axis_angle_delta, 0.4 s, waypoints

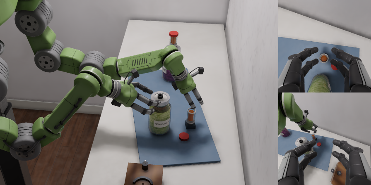R 530 3 320, 71 41 -57, 50 -87 -1, 44, tips 18 -30 146, 18 30 146, -18 29 147, -18 -30 147. L 696 229 157, 44 14 -89, 33 -94 2, 34, tips 19 25 147, 18 -25 147, -18 -25 147, -18 25 147. Base. Camera 615 -1009 1143, -10 78 -61, 99 12 0

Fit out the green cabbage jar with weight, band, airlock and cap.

right position: 0.1 0.0 0.0; gripper: 4.4; index: 0.0 0.0 0.0; middle: 0.0 0.0 0.0; ring: 0.0 -0.1 0.0
left position: -0.9 -0.2 -1.0; rotation: -0.35 0.90 0.26 28.4; gripper: 3.4; thumb: 0.0 0.0 0.0; index: 0.0 -0.1 0.0; middle: 0.0 0.0 -0.1; ring: 0.0 0.0 -0.1
base: 0.0 0.0 0.0
